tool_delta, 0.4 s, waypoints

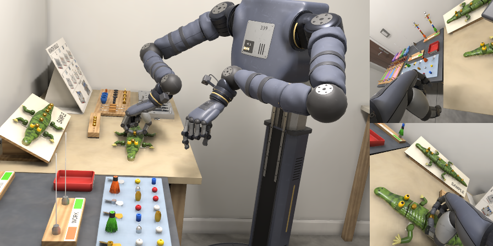R -135 494 1416, -6 100 0, -100 -6 -3, 2, tips 17 34 106, 18 57 108, 7 45 63, -10 43 56, -22 42 51. L 71 424 1189, 0 100 0, 81 0 59, 34, tips 15 -13 124, 15 -80 125, 6 -43 74, -10 -41 66, -21 -39 60. Base. Camera 527, 3 29 96, 100 -9 0

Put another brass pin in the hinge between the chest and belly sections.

R498499508501499500498t505531477i508471474m500500500r500500500l500500500 L501499500500500501501t500500500i500500500m500499499r500500499l500500499 B500500500
